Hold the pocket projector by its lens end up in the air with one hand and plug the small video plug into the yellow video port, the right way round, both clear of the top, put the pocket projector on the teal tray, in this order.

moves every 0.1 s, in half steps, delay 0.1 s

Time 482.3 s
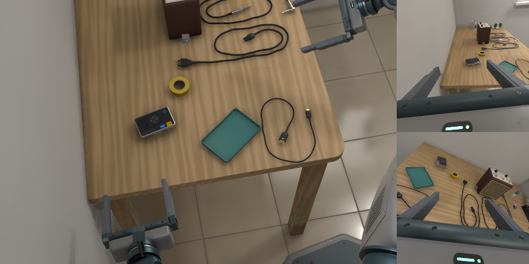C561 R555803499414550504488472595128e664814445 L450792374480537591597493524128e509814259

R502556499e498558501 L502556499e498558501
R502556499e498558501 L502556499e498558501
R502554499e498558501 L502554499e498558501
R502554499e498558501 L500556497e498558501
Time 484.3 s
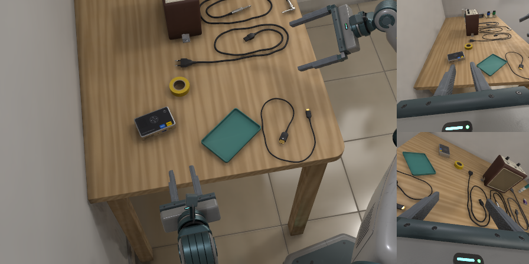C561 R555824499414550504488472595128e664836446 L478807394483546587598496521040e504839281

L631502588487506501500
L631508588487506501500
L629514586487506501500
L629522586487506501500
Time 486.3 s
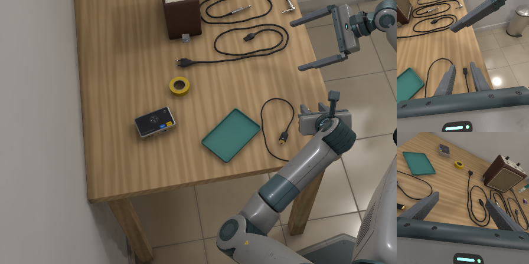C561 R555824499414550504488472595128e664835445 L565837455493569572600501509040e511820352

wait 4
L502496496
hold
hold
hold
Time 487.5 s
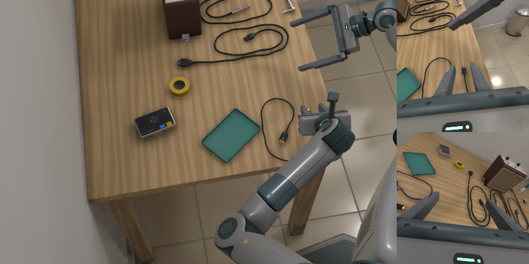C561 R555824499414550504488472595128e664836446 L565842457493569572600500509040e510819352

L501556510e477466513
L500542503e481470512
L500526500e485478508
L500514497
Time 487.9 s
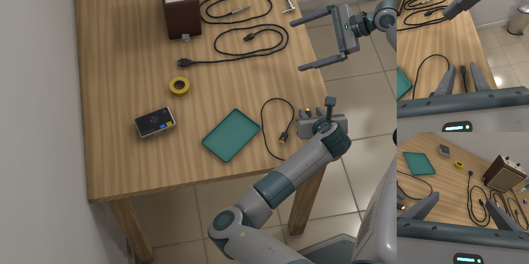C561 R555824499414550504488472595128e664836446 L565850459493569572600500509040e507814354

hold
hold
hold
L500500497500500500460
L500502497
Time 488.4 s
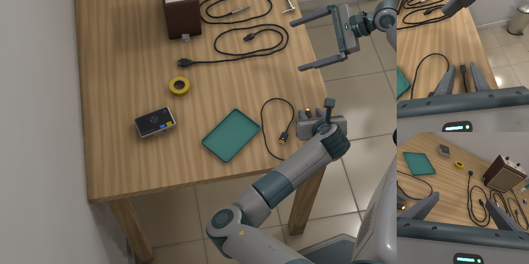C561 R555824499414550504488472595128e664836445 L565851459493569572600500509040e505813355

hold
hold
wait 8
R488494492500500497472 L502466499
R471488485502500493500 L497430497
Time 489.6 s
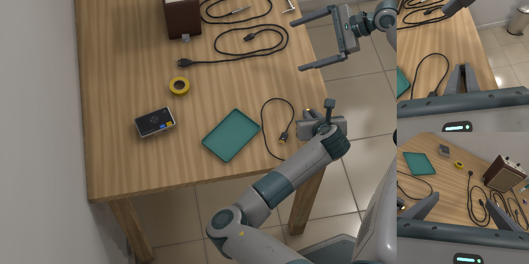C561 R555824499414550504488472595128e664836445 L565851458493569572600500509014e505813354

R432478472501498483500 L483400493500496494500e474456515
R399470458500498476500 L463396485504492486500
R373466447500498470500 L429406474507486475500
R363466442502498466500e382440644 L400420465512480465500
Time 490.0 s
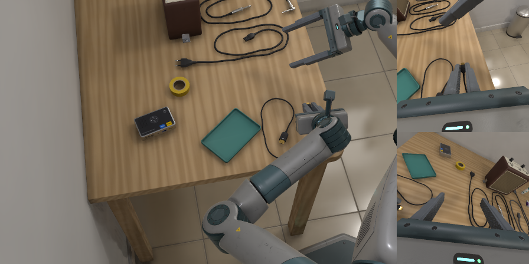C561 R547822496417556503485473595100e659833454 L563840458494569572599498511014e502808356

R369472442502498466500e367436636 L385430460514478461500
R379476447503498468500e355436620 L385438460514478461500
R386482449502498469500e346440598 L389442462512480460500
R390486451500498470500e334450575 L392444462511480461500
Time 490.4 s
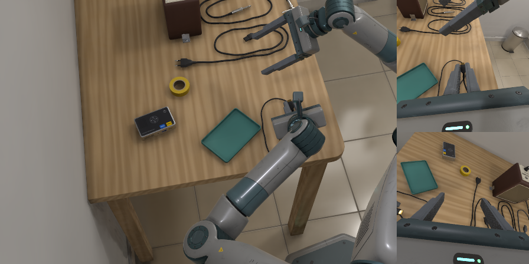C561 R526818487428570503479475595100e640824475 L547828453499565576595478520014e491809343

R388490449500498470500e321458551 L392444462511480461500
R380494446501498467500e303464530 L385442460511480458500
R373498441502496466500e294462511 L379438457510480457500
R365502435501496465500e299438511 L374434454510480454500
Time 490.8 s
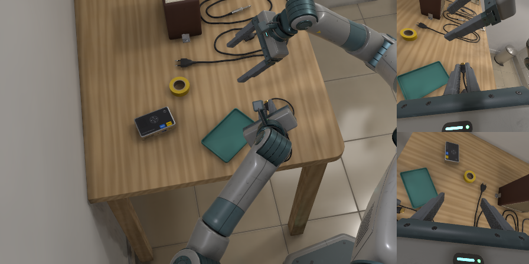C561 R508817480441581502475479594100e613817485 L530820447504560580586457528014e483810327

R363508432502496463500e316408515 L370432452510480451500
R361514433501496462500e332384518 L369430451509480450500
R365522435501496462500e335376504 L367430449509480450500
R367528436499496463500e335380483 L367428449508480448500
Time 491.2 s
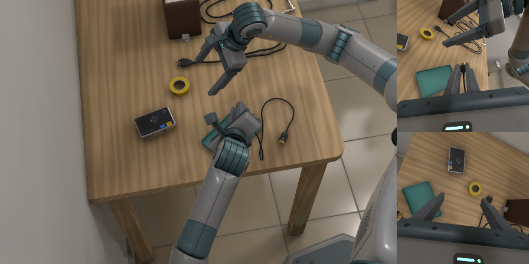C561 R484819468461592501468485593100e576800487 L507809439511554584565433535014e476807307

R367534436499496463500e333400453 L367428449508482448500
R367540436499496463500 L367428449508482448500
R369546436499496463500 L370430449506484449500
R379548439499496469500 L403446460504488462500
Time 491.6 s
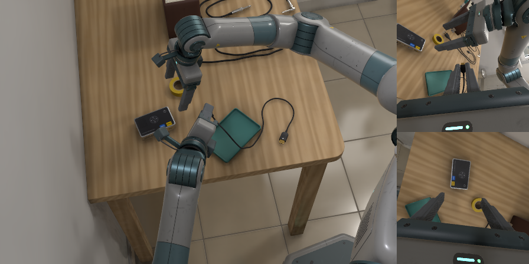C561 R466824460479598501464491593100e556788482 L489800432516548586543418537014e472804298

R392546444499498472500 L443466475
R410542452500498476500
R440528465
R469516480
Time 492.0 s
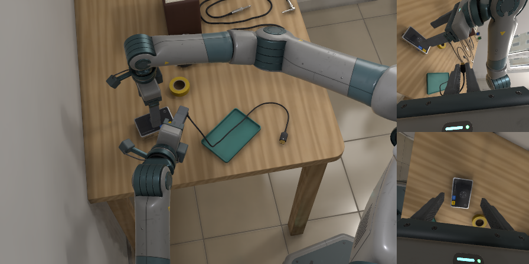C561 R447831452497600500462499592100e533780463 L476793427519543588527411537014e471801292

R489508491
hold
hold
hold
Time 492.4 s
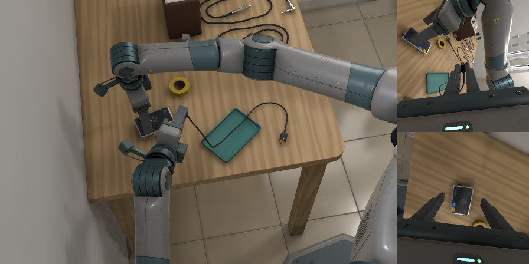C561 R443833449500600501461500592100e528777456 L476793427519543588527411538014e471801292

hold
hold
R503496497 L503498500
R506496498
L503500500
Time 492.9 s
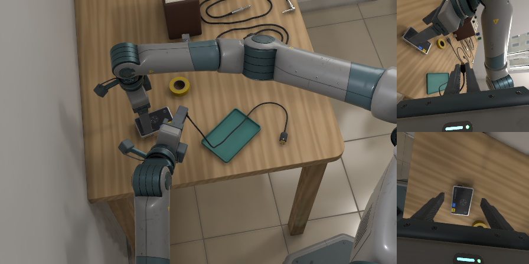C561 R443834449500600500461499592100e528778456 L476793427519543588527411538014e471801292

hold
hold
L503498500
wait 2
R502530499
R502560499
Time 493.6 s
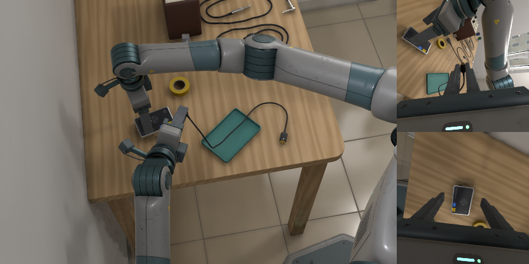C561 R443833449500600500461500592100e528778457 L476793428519543588527411538014e471801292

R503582497
R503582497
R504568499500500500500
R503552500
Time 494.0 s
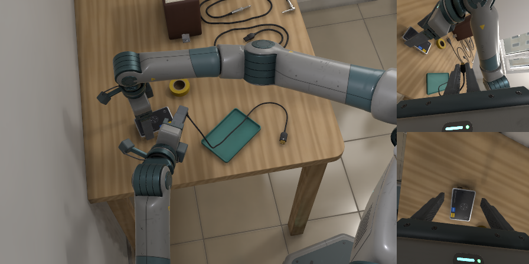C561 R443844449500600500461500592100e529782455 L476793428519543588527411538014e471801292

R503532500
hold
hold
hold
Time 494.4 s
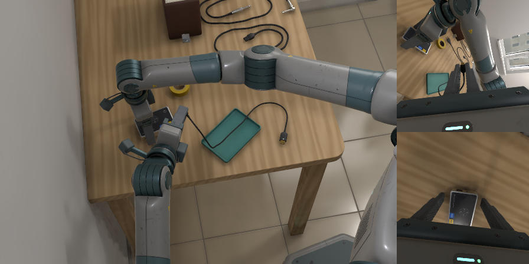C561 R443851449500600500461500592100e529785454 L476793428519543588527411538014e471801292

hold
R503498500500500500460
R503498500500500500460
R503498500500500500460
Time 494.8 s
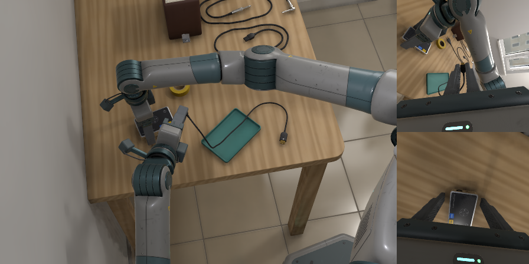C561 R443851449500600500461500592082e529785454 L476793428519543588527411538014e471801292

R503496497500500500490
R503496497500500500490
R503496497500500500490
hold
hold
R503496500
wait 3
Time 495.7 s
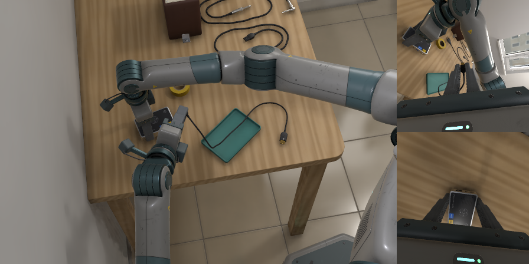C561 R443851449500600500461500592070e529785454 L476793428519543588527411538014e471801292

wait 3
R503460500 L501498502
R503426500498500501500 L500496503
R502402499495500507500e502470520 L500496506
R503404497491500514500 L500494506
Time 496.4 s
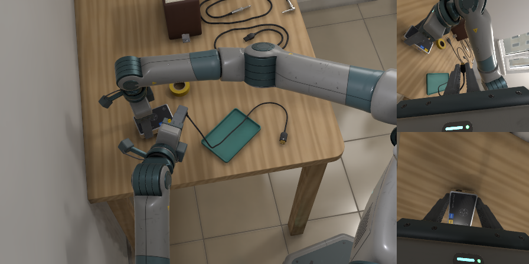C561 R443843449499600500461500592070e529782456 L476793428519543588527411538014e471801293

R503424495481500527500 L498494507
R502438496473500542500 L498494507
R503446497466500552500 L498496507
R506442498462500557500 L498496507
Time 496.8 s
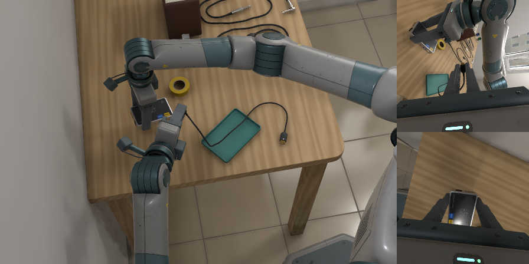C561 R443834448484598491461503592070e535784463 L475793429519543588527411538014e470800294

R508434501461500558500 L498496507
R511426501461502558500 L497496505
R514416504459500560500 L497496505
R519408507459500560500 L497494505
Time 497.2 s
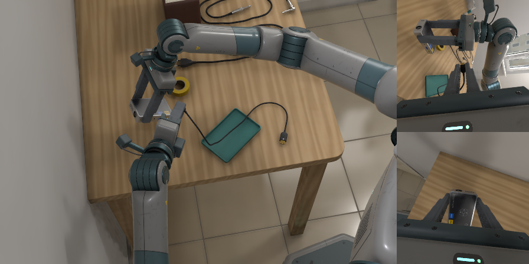C561 R444824448455585471460509591070e552794475 L475792430519543588527411538014e470800295

R526400512459500560500e602568525 L497494505
R532392515461500558500 L497494505
R540386521461502558500 L497494505
R545380524462502560500 L495494504
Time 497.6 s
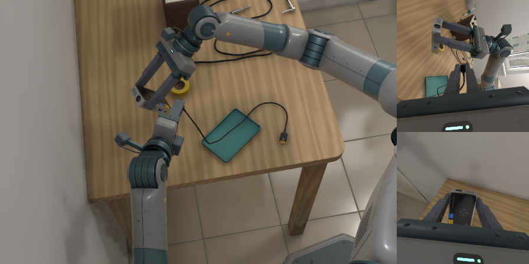C561 R447809450432559455456516588070e569804481 L474792431519543588527411538014e470800296

R553376530462502560500 L495494504
R557378532462500557500 L498496504
R547408526473500542500 L500496503
R529446515484500525500
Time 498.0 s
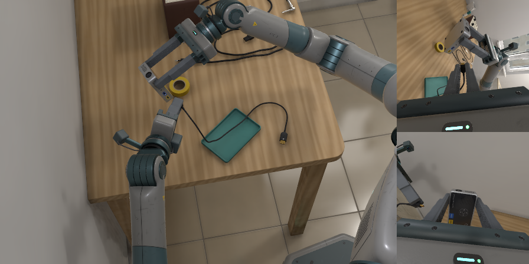C561 R455791455419525447451519585070e583813481 L473791433519543588527411538014e470799297

hold
hold
R500496497
hold
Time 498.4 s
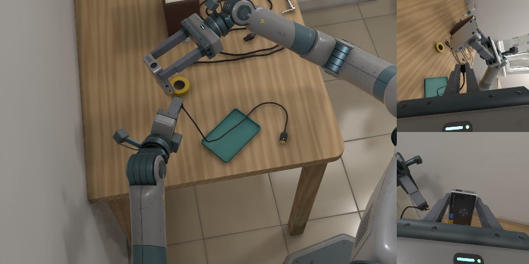C561 R457786457417517447450519584070e587816480 L473791433519543588527411538014e470799297

hold
hold
R500498494
R499498493 L500496494
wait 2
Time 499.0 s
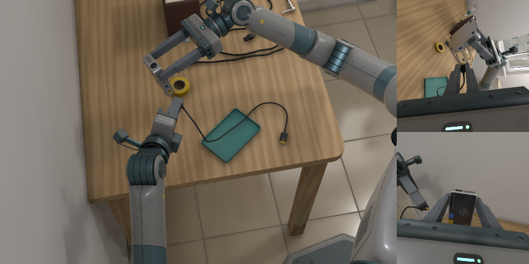C561 R457787456417517447450519584069e587816480 L473791433519543588527411538014e470799297

hold
hold
L498506504508498488500
L495512512514496477500
L493520519522494467500
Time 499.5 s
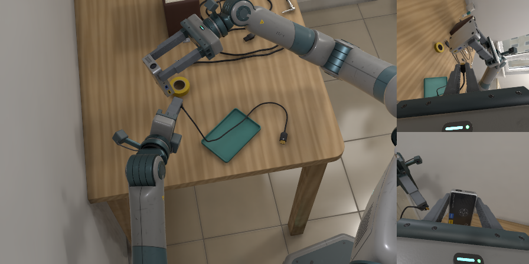C561 R457787456417517446450519584069e586816480 L473792433520542589525410537014e470799297

R500496497498500501500 L491520524524492463500
L491522524525492462500
L491520524525490462500
L490522522524490463500
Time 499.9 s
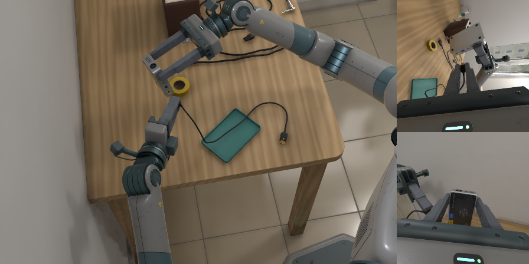C561 R457787456417517446449520584069e586816480 L472795437523526594506404526014e476809298

L489520521524490463500
L489520521524492463500
L487520519521492466500
L489516518517494474500
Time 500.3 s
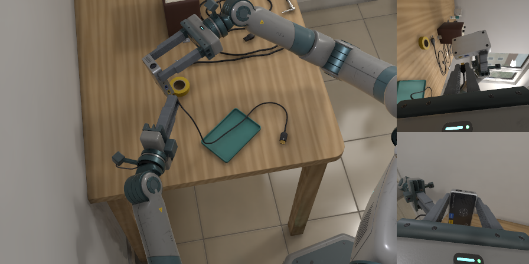C561 R457786456417516446449520584069e586816480 L470799441523510597485402513014e484820300

L492510515
L495504510506498492500
hold
hold
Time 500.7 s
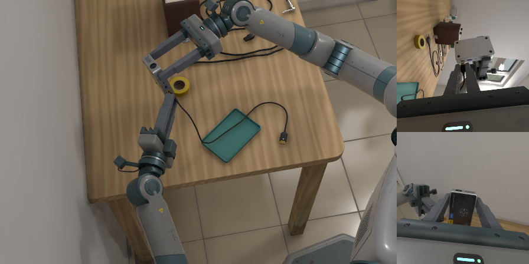C561 R457787456417516446449520584069e586816480 L468801443521502598476403507014e489825304

L500498497500498500500
hold
hold
L503498497500500500500
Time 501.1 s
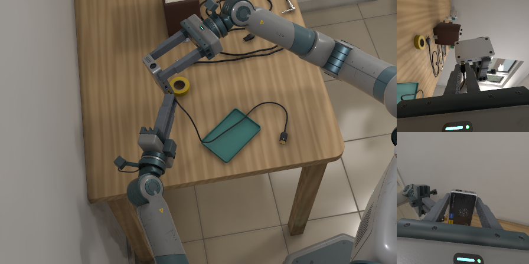C561 R457786456417516446449520584069e586817480 L468801443520502598476403507014e489825304

hold
L500498497
L497498500498500501500
L496496501
R502496496 L497496503
R503496495499500498500 L497498503
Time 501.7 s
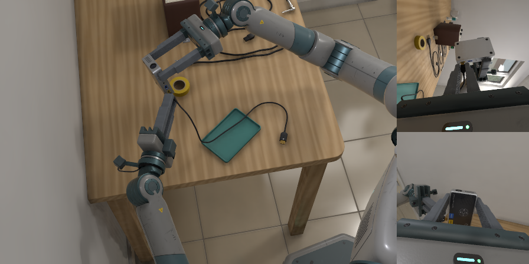C561 R457786456417516446449520584069e586817480 L468801444520502598476403507014e489825304

R505496493 L498498504
R505496490496498498500 L497498505500498500500
R506496489495498497500 L495500507
R507496486492496497500 L494500508497496500500
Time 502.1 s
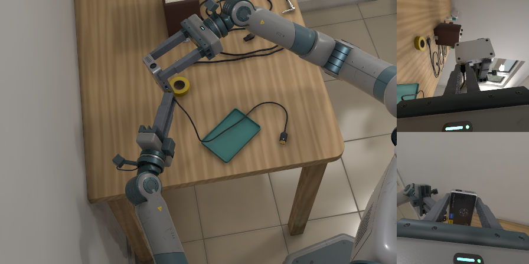C561 R457786456417517447450519584069e587816480 L467801444521503598476403508014e489825305

R508494485490496495500 L491500511
R508494482 L489502512
R510494481489496494500 L488502513500494500500
L489504512
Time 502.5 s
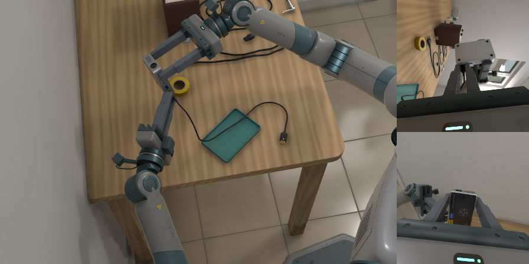C561 R457786456417516447450520584070e587816480 L467801445521503598476403508014e488824306

hold
hold
hold
R505496485492494497500 L495500504498496501500
